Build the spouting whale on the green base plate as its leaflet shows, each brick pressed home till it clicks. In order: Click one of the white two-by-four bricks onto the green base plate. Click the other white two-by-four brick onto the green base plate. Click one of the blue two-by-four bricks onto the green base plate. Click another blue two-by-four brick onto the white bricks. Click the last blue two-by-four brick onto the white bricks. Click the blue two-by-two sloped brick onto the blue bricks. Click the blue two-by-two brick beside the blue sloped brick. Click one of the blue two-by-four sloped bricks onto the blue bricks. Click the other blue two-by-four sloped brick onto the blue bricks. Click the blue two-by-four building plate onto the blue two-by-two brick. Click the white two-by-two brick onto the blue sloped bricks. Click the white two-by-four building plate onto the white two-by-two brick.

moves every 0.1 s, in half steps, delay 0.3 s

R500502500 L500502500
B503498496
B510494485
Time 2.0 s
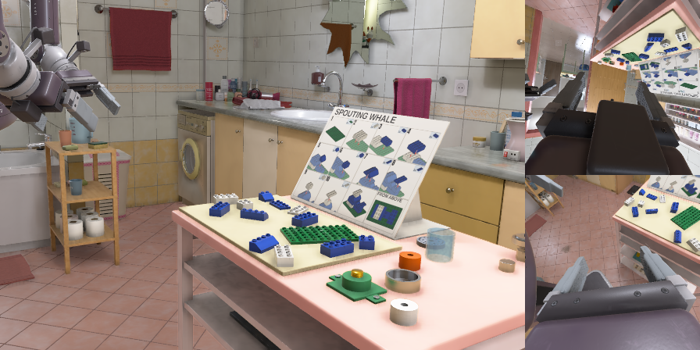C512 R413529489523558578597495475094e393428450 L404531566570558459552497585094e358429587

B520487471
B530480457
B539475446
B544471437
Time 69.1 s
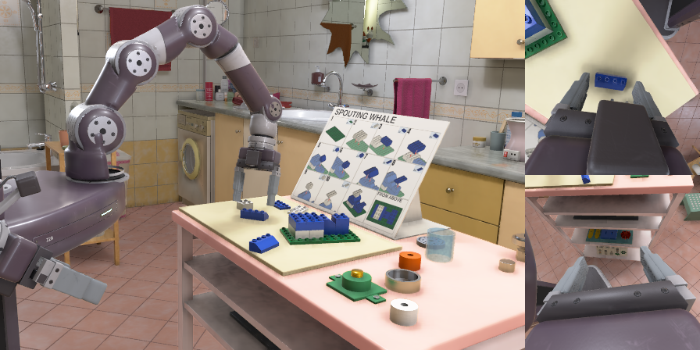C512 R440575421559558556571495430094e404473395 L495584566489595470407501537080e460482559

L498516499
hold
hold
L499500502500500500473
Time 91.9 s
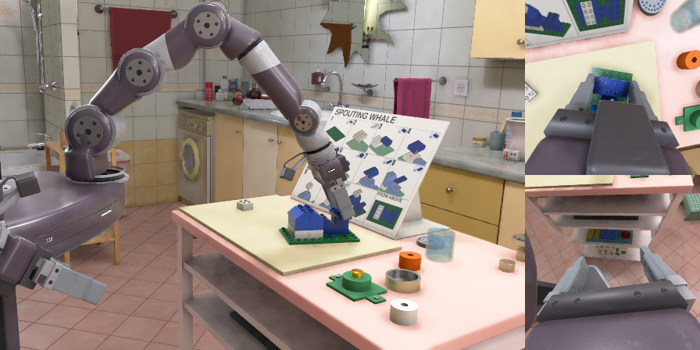C512 R440575421559558556571495430094e404473395 L545580539540591509521501402062e472482532

L502524501
L503528502
L503532502499500502500
L505536503
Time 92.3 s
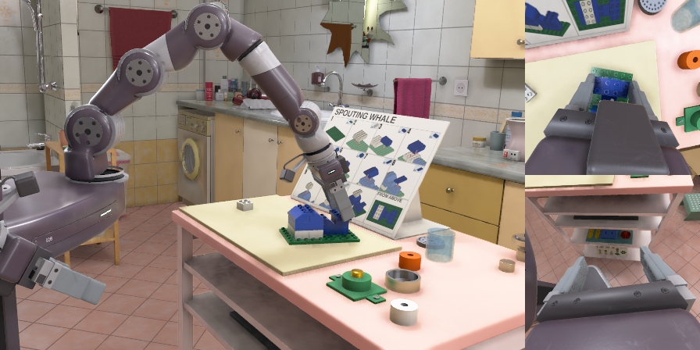C512 R440575421559558556571495430094e404473395 L546581539540591509521501402062e472483533

L505538503
hold
hold
L502522501
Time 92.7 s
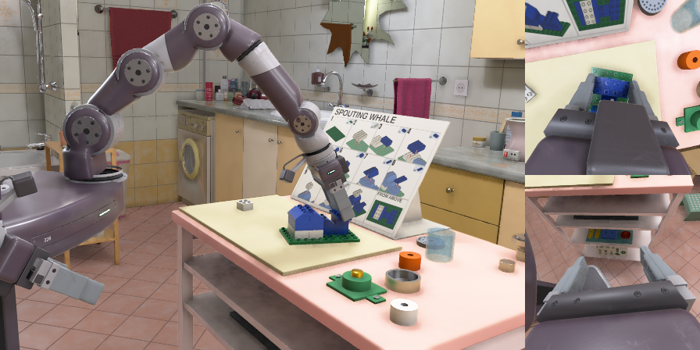C512 R440575421559558556571495430094e404473395 L546581539540591509521501402062e473483533

L500508500500500500510
L500506500
hold
hold
L497496501
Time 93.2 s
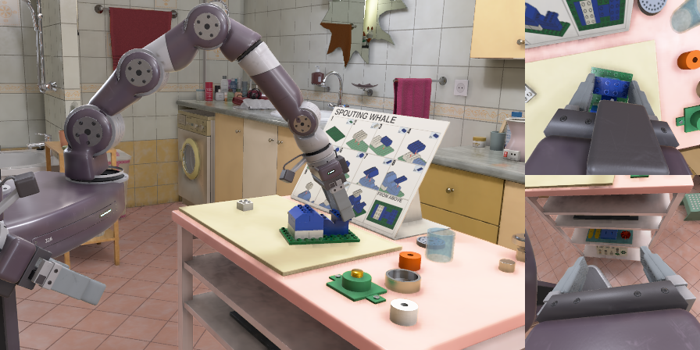C512 R440575421559558556571495430094e404474395 L546581539541591509521501402062e472483533

L496480502500502500500
L494464506500506500500
L478460519500516500500
L460466536502526501475
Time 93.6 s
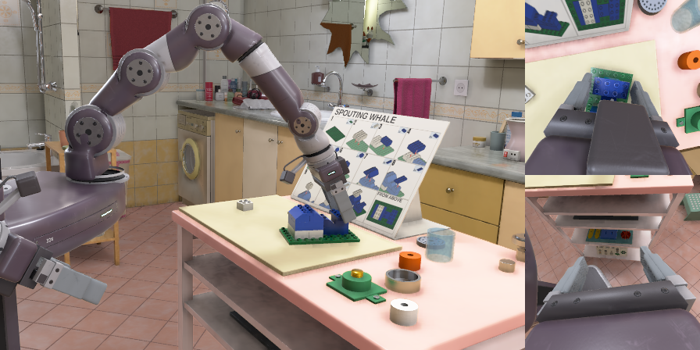C512 R441575421559558556571495430094e404473396 L546582539540591509521501402072e472483532

L443478552502532501500
L434488560501536503500
L430496562501538503500
L428500561501538503500
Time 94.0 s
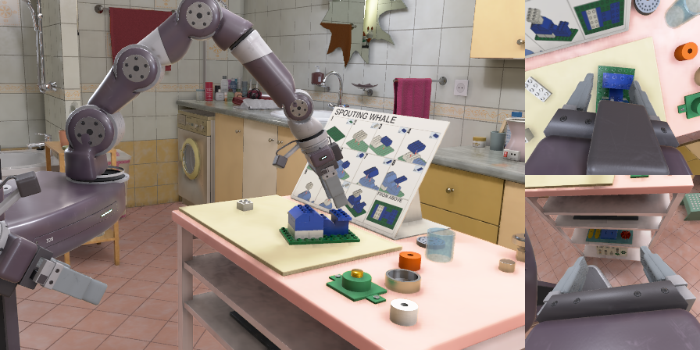C512 R441575421559558556571496430094e404473396 L541574543541591505509501400051e466477536

L428502561501538503500
L428504561501538503500
L427508563499540502500
L427510563499540502500
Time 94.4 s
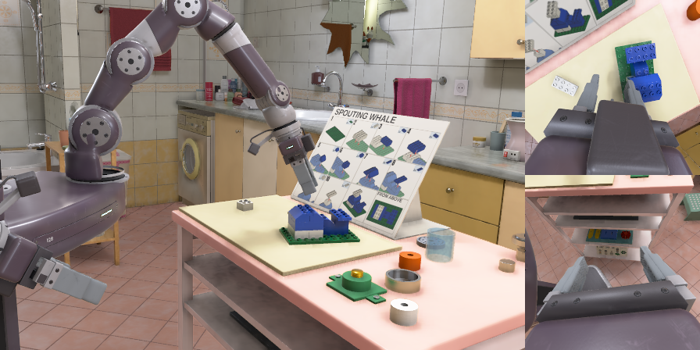C512 R440575421559558556571495430094e404473396 L529572553541591494485501401047e457472545

L426512560501538503500
L425514559501538503500
L426520560501540503500
L430528558501538503500
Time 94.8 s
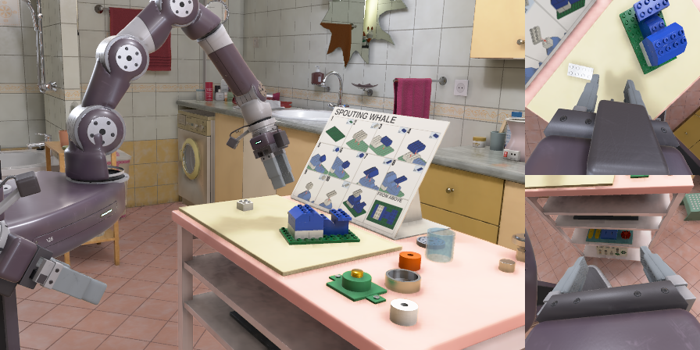C512 R440575421559558556571495430094e404473395 L514572566538591482458500409047e450471554

L438536549501534503500
L452540538501530503500
L470538521501522503500
L485532509501514503500
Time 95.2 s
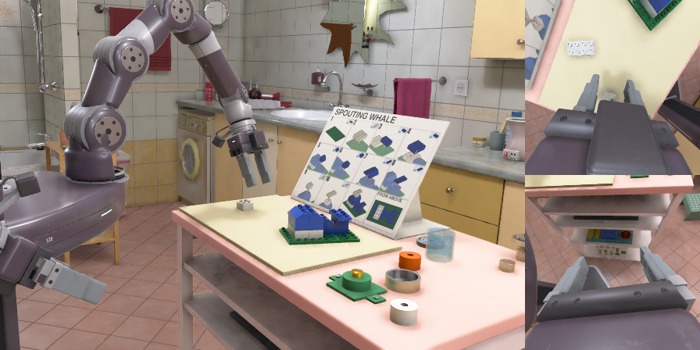C512 R440575421559558556571495430094e404473395 L497575580531591471431500427047e446474564

L493520503
L497508501502502501500
hold
hold
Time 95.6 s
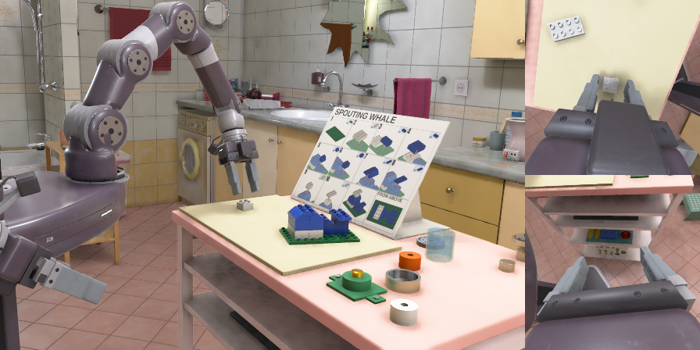C512 R440575421559558556571495430094e404473396 L491582585525591466420500440047e447479571

L501512498
L504524498502502501500
L504530498
L500528500
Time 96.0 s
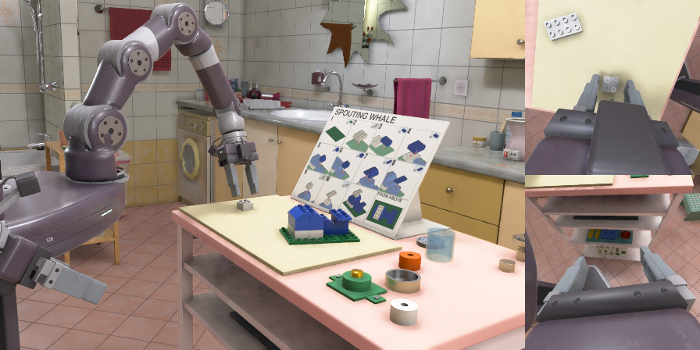C512 R440575421559558556571495430094e404473396 L490583585524591467419500441047e447479572

L500520500
L500514500
hold
hold
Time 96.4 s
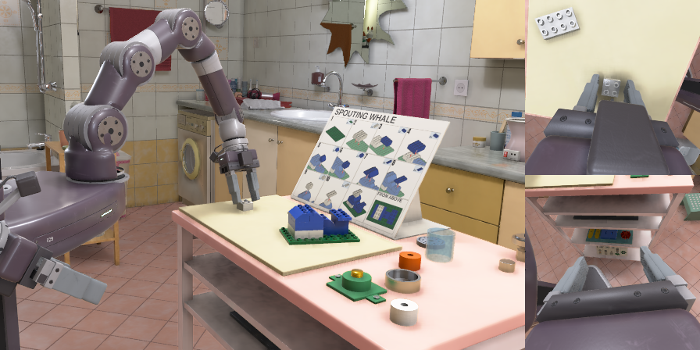C512 R440575421559558556571495430094e404473396 L491588585523591467419500442047e449482573

L498502499500500500473
hold
hold
hold
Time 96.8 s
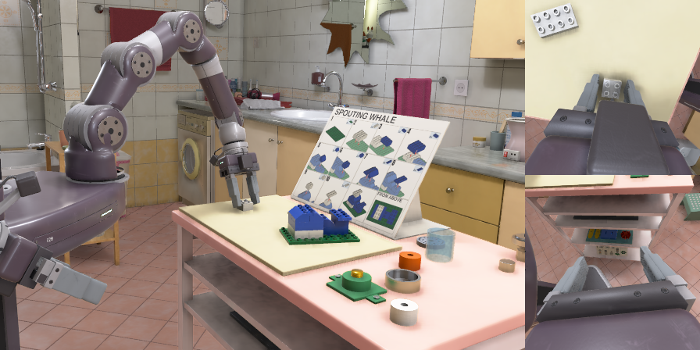C512 R440575421559558556571495430094e404473396 L491590585524592467419500441047e450483574

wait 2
L502486497502494501500
L507472493503488502500
L516464479505482503500
L527464465507474504500
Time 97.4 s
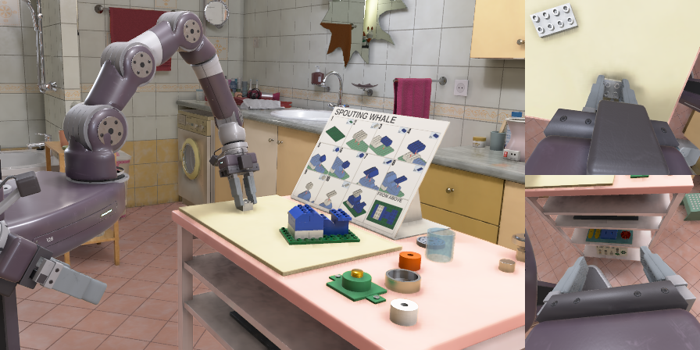C512 R440575421559558556571495430094e404473395 L491590585524592467419500441030e450483574

L537466453507468507500
L543470444507466507500
L543472440506464506500
L543474440502462504500
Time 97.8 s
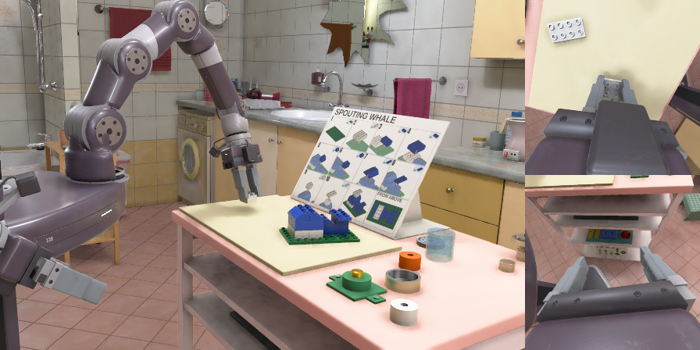C512 R440575421559558556571495430094e404473396 L494583581525593474428500431030e449477566

L546476439501462503500
L544480438501462503500
L545480436500462500500
L545480436498462496500
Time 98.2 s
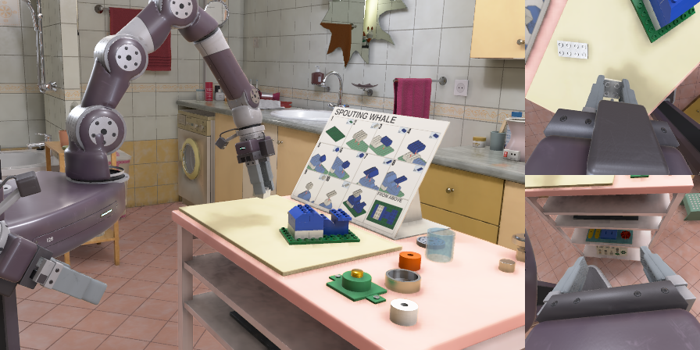C512 R440575421559558556571495430094e404473396 L503577569525596486449501414030e450471554

L545482436497462493500
L542484437497462493500
L542486437496462491500
L541490436496462491500
